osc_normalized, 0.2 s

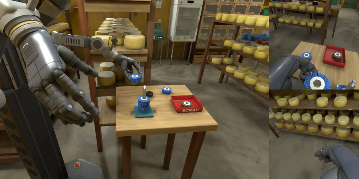R 408 -175 333, 50 47 -73, 46 -85 -23, 96, tips 15 -12 123, 21 106 124, 4 106 125, -13 107 122, -28 104 102. L 340 281 162, 53 -33 -78, -53 -85 0, 49, tips 15 -16 124, 24 -80 125, 6 -80 125, -10 -42 57, -22 -42 51. Base. Camera 573 -403 485, -28 83 -48, 95 33 2

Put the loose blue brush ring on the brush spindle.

[0.000, 0.000, 0.000, 0.000, 0.000, 0.000, -1.00, 0.000, 0.000, 0.000, 0.000, 0.000, 0.000, 0.000, 0.000, 0.000, 0.000, 0.000, 0.000, 0.000, 0.000, 0.000, 0.161, -0.146, 0.145, -0.005, -0.007, 0.055, 0.28, 0.000, 0.000, 0.000, 0.000, 0.000, 0.000, 0.000, 0.000, 0.000, 0.000, 0.000, 0.000, 0.000, 0.000, 0.000, 0.000, 0.000, 0.000]
